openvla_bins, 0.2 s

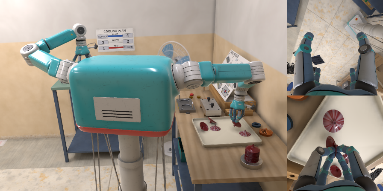R 538 145 1542, -5 95 30, -100 -5 -1, 4, tips 0 -9 122, 11 0 122, 0 8 122, -6 0 123. L -351 -171 1561, 5 93 37, 98 4 -21, 126, tips 0 73 123, 73 0 123, 0 -73 123, -73 0 123. Base. Camera 796, -5 -93 -37

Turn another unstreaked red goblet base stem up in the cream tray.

99 135 107 96 117 163 0 128 128 128 128 128 128 128 128 128 127 128 128 128 128 128 128 128 128 255 128 128 128 128 128 128 128 128 128 128 128 128 128 128 128
